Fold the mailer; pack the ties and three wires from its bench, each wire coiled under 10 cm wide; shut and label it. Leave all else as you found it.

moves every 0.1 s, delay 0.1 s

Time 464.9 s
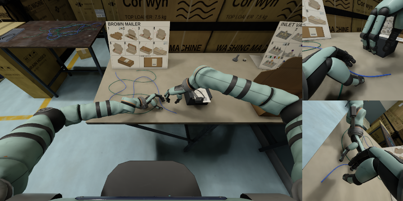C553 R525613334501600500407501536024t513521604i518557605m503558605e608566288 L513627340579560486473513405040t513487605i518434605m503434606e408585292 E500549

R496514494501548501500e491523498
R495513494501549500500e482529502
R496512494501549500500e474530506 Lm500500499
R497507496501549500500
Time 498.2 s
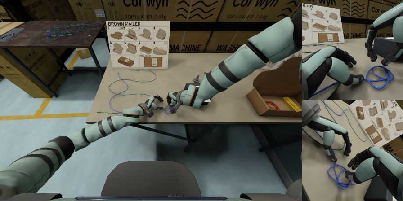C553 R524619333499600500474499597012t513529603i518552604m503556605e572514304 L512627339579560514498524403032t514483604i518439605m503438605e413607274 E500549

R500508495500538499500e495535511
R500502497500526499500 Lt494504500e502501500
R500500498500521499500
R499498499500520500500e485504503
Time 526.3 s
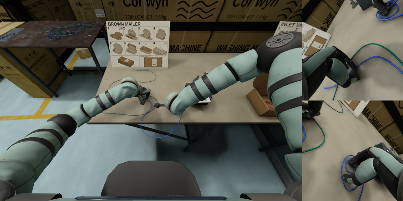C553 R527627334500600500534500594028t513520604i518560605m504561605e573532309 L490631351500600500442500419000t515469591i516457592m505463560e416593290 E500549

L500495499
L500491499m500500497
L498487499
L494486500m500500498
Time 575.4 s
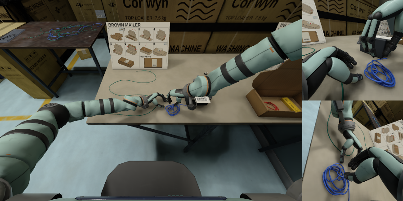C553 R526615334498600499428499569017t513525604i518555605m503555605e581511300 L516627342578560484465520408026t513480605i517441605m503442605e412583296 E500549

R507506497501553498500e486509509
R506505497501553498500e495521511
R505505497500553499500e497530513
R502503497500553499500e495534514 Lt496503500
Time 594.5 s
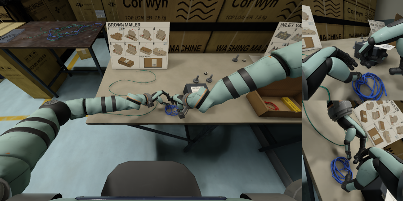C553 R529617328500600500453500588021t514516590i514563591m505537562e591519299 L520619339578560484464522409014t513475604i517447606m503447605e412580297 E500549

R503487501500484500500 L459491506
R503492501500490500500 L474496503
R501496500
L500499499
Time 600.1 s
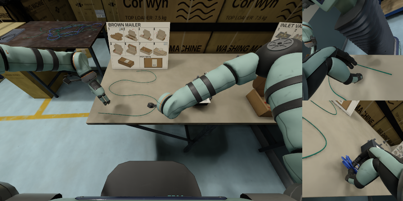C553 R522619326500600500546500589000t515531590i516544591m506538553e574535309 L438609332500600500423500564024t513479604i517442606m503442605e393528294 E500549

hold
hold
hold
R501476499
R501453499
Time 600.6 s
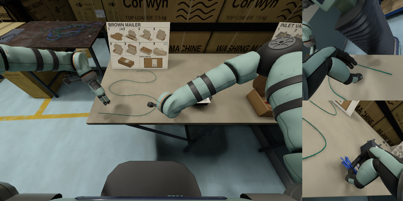C553 R522618326500600500546500589000t515531590i516544592m506538553e574535309 L438609332500600500423500564024t513479604i517442606m503442605e393528293 E500549

R502445498
R505446498
R519454500500501500500
R535464501500503500500
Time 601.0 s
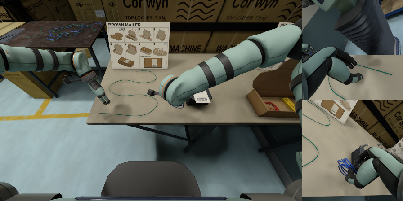C553 R523597326500600500546500589000t515531590i516544592m506538553e579519304 L438609332500600500423500564024t513479604i517442606m503442605e393528293 E500549

R546476501499505500500
R552485501499508499500
R554489501500509499500e542503471
R554490502500509499500
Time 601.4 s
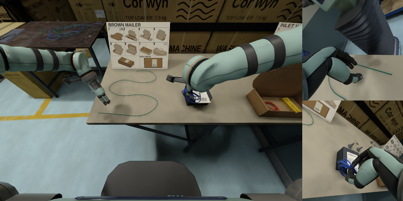C553 R541586327500600500553500585000t515531590i516544592m506538553e596512292 L438609332500600500423500564024t513479604i517442606m503442605e393528294 E500549

R554493502500509499500
R554495502500510499500
R554497501500510500500
R554498502500509500500
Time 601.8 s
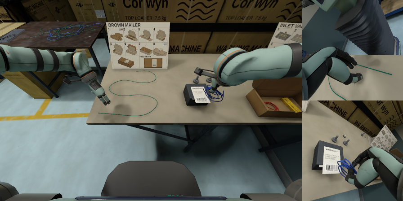C553 R565583328500600500564500577000t515531590i516544592m506538553e613515277 L438609332500600500423500564024t513479604i517442606m503442605e393528294 E500549

R554499502500509499500
R553499502500509499500
R553499502500509499500
R553498502500509499500
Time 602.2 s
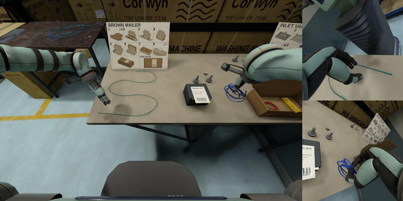C553 R588583330499600500574501567000t514531590i516544592m506538553e623519262 L438609332500600500423500564024t513479604i517442606m503442605e393528294 E500549

R553498502501510499500
R553498502501510499500
R552499502500509499500
R552499503500509499500
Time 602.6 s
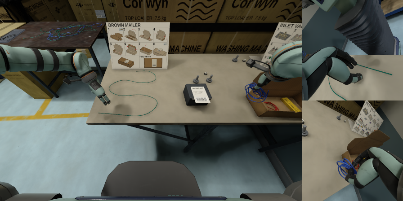C553 R612583331500600500583500556000t514531590i516544592m506538553e627521252 L438609332500600500423500564024t513479604i517442606m503442605e393528294 E500549

R552500504501509499500
R552501505501509499500
R552503506500507499500
R551504507500506499500
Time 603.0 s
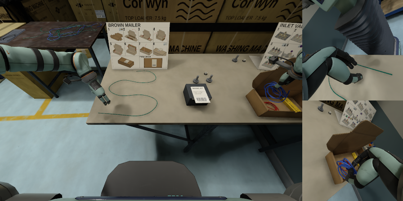C553 R636584333500600500590500544000t514531590i516544592m506538553e627523250 L438609332500600500423500564024t513479604i517442606m503442605e393528294 E500549

R551504507e497501513
R548504507e497503513
R528500504e498502509
R508499501e499501504
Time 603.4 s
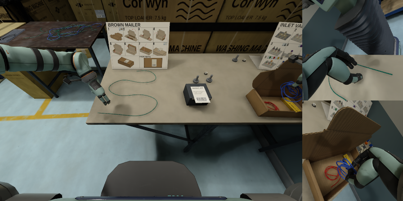C553 R658587336500600499592501539000t514531590i516544592m506538553e627524254 L438609332500600500423500564024t513479604i517442606m503442605e393528294 E500549

hold
hold
R498498499501500500500
hold
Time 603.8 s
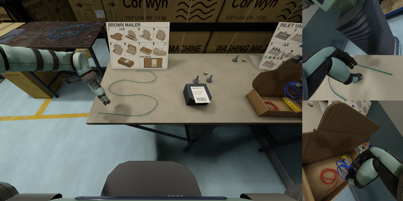C553 R661587336500600500592500539000t514531590i516544592m506538553e627524255 L438609332500600500423500564024t513479604i517442606m503442605e393528294 E500549

hold
R516503502501501496500t501509496i502492495
R533507505503503492500t502514493i503487491m500500501 L499499499
R538509507504504490500t503517490i504485488
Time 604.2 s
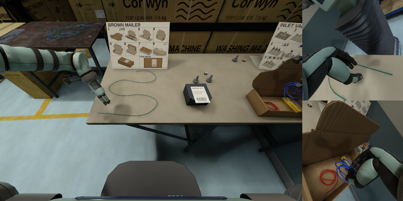C553 R664588337502600501592498539000t514531590i516544592m506538553e627525256 L438609332500600500423500564024t513479604i517442606m503442605e393528294 E500549

R538511506504503489500i504484488
R535517505504503489500t503517490
R530524505504503490500m500500499
R522531504504503489500
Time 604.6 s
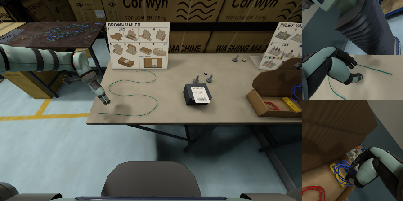C553 R681594340517598505593483533000t515532590i516543592m506538553e625530264 L438609332500600500423500564024t513479604i517442606m503442605e393528294 E500549

R514535503504503490500
R505531501503502494500
R495523498
R486513495500500501500e498499502
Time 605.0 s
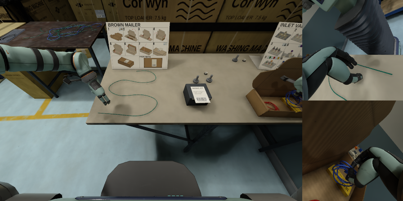C553 R688609342528595508591470529000t515533590i516543592m506538553e623541271 L438609332500600500423500564024t513479604i517442606m503442605e393528293 E500549

R480506493499500505500
R478506492498500507500
R478509492497500508500
R481512493497500510500
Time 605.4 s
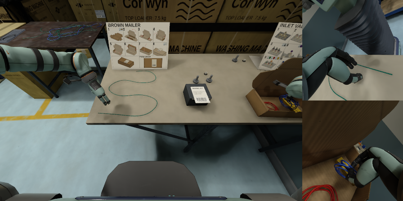C553 R681615340523597507593476529000t515532590i516543592m506538553e623539271 L438609332500600500423500564024t513479604i517442606m503442605e393528294 E500549

R483514494497500511500
R486515495497500510500
R488516496497500509500
R492515497498500507500
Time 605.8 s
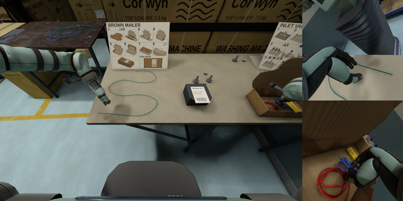C553 R673621337509600503595491530000t515532590i516543592m506538553e624540270 L438609332500600500423500564024t513479604i517442606m503442605e393528294 E500549

R495512497498500505500
R496506498499500503500t501509494i502492493m500500502
Rt500496500i499507499m500498505
Rt499486500i498518500m500499506
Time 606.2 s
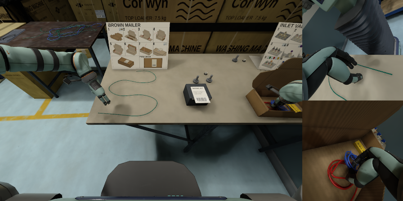C553 R671627337500600500595500530000t515532590i516543592m506538553e623543271 L438609332500600500423500564024t513479604i517442606m503442605e393528294 E500549

Rt499483501i498518500
Rt499487501i498515500m499500505
Ri499506500m499500504
Rt500498500
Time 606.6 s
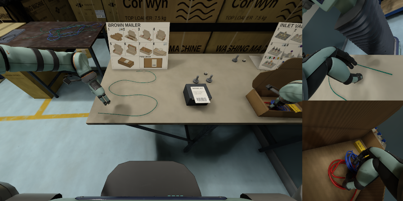C553 R671627337500600500595500530018t514518591i514561591m506537559e623543271 L438609332500600500423500564024t513479604i517442606m503442605e393528294 E500549

R499496499
R499488499
R499479498
R499471498
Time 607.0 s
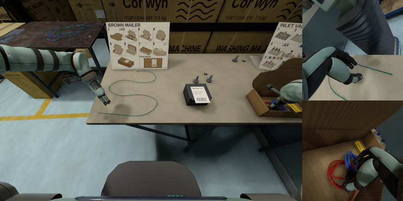C553 R671625337500600500595500530021t514516591i513563591m505537562e623542271 L438609332500600500423500564024t513479604i517442606m503442605e393528294 E500549

R499466499500499500500
R498464498500493500500
R497464498500486500500
R496464498500482500500
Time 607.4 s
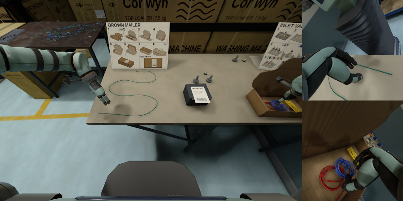C553 R670612336501600500594499534021t514516591i513563591m505537562e626535265 L438609332500600500423500564024t513479604i517442606m503442605e393528294 E500549

R496466499500483501500
R498478499500489501500
R499491499500496500500
hold
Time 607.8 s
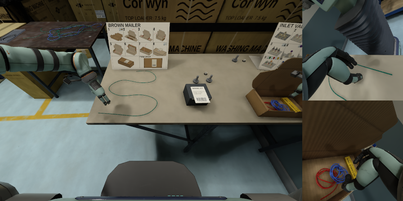C553 R669600337500600500584500555021t514516591i513563591m505537562e628529257 L438609332500600500423500564024t513479604i517442606m503442605e393529294 E500549

hold
hold
hold
R498498498
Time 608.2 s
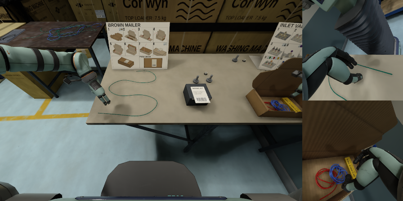C553 R669600336500600500584500555021t514516591i513563591m505537562e627529256 L438609332500600500423500564024t513479604i517442606m503442605e393528294 E500549

hold
R498497499
hold
R499498499
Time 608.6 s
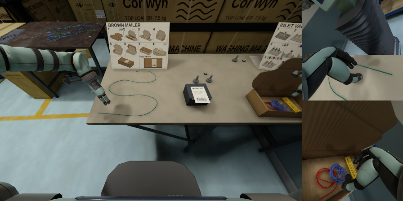C553 R669599336500600500584500555021t514516591i513563591m505537562e628529256 L438609332500600500423500564024t513479604i517442606m503442605e393528294 E500549

hold
Rt500499501i500501502m500500501
Rt500496506i500506508m500501510
Rt501487513i501516513m499510528
Rt500479512i502519511m499535540
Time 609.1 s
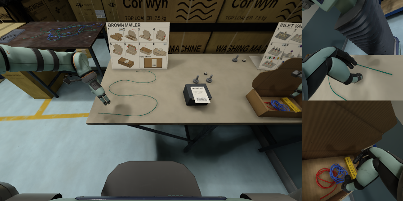C553 R669599336500600500584500555025t514514594i513567597m505536568e628529256 L438609332500600500423500564024t513479604i517442606m503442605e393528294 E500549

Rt501478506i504516505m499546533
Rt499485501m500539516
Rt499493499i503505499m500525502
Rm500512499
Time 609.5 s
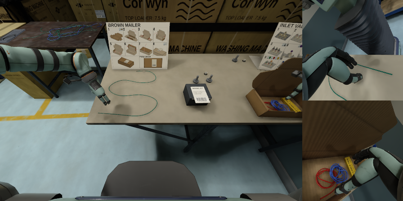C553 R669599336500600500584500555080t514491604i517586605m504581606e628529256 L438609332500600500423500564024t513479604i517442606m503442605e393528294 E500549

hold
R486496497t499506501i500493501m500495500
R462491493t499508501m500495500
R442487489m500495500
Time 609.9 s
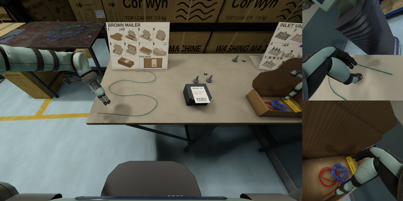C553 R665599336500600500584500555080t513493604i518585605m504586605e627529255 L438609332500600500423500564024t513479604i517442606m503442605e393528294 E500549

R431486487t500502500i500499500m500499500
R429487488t500507501i500496500m500497500
R434490490t500501500i500499500m500498500
R438494492t500505500i500498500
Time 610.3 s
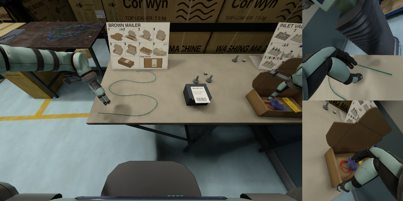C553 R636594331501600501584498555069t513500605i518579606m504582605e629525248 L438609332500600500423500564024t513479604i517442606m503442605e393529294 E500549

R440498493t500498500i500502500m500499500e496496515
R440499494500498502500e495496519
R439498494502495504500t500497500e496497516
R436499493504491506500e495499517
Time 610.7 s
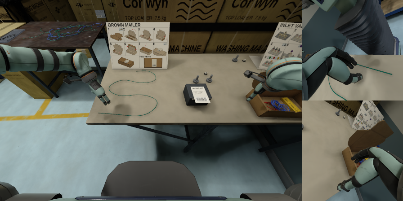C553 R610593329500600502582499557069t512499605i518581606m504581605e627524252 L438609332500600500423500564024t513479604i517442606m503442605e393529294 E500549

R430499492506487508500e494498518
R430499492507486509500e493499521
R435500493506487508500
R439502495505488508500
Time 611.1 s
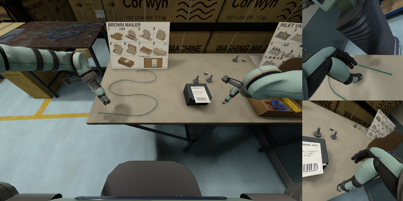C553 R581593326488599510571501571070t512498605i518581606m504581605e625523260 L438609332500600500423500564024t513479604i517442606m503442605e393528294 E500549

R440506497506488508500
R437510500506487508500
R432513501507486509500
R431514502507486509500e469519548
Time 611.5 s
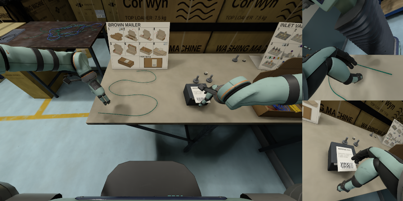C553 R554596326476596516556501583070t512498605i518581606m504581605e618526276 L438609332500600500423500564024t513479604i517442606m503442605e393528294 E500549

R436513502507487508500e467522542
R440513502507487508500e470532534
R441513501507487508500e474549526
R442513501506488508500e476563518
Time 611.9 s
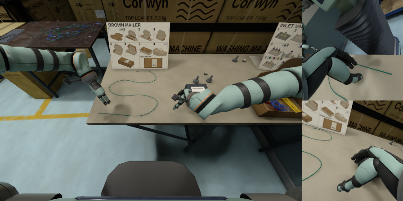C553 R526603328462591519539497592070t512498605i518581606m504581605e605536294 L438609332500600500423500564024t513479604i517442606m503442605e393528294 E500549

R443512502506488508500e475569510
R441517502507487508500e472577501
R437524501508487509500e466576495
R438530500508487509500e464556495
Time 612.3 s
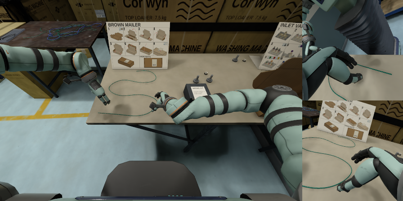C553 R499610329449584518522492597070t512498605i518581606m504581605e593565299 L438609332500600500423500564024t513479604i517442606m503442605e393528294 E500549

R445533499508487509500e466536497
R461529498506490507500e476522497
R483520498
R498512499
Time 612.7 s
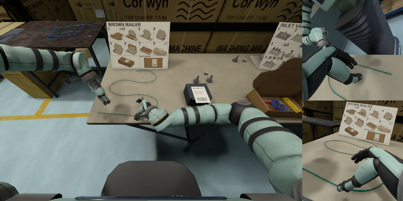C553 R479622329439577516507485599070t512498605i518581606m504581605e579582298 L438609332500600500423500564024t513479604i517442606m503442605e394528293 E500549

R502511499
R501508499
hold
hold
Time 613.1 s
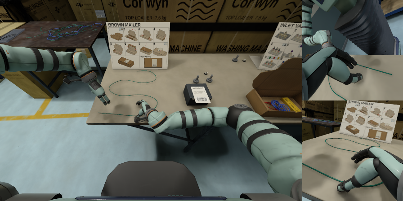C553 R479627329438577516507485599070t513498605i518581606m504581605e577585296 L438609332500600500423500564024t513479604i517442606m503442605e393528294 E500549

L499505497500480500500
L498512494500460500500
R500499498 L497514493500453500500
L497514493501453500500e478497475
